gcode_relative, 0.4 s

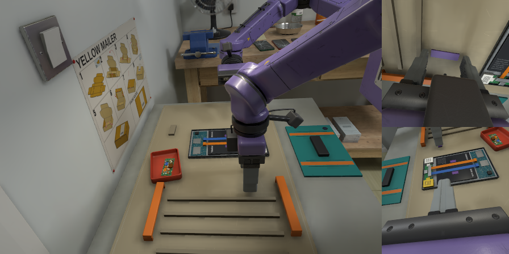R 494 -116 90, -2 89 -45, 100 2 0, 0. L 476 150 41, 0 -1 -100, 1 -100 1, 62. Base. Camera 522 568 449, 14 -82 -55, -99 -10 -10

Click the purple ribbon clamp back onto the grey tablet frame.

T2 G91 G1 X0.1 Y0.0 Z-4.5
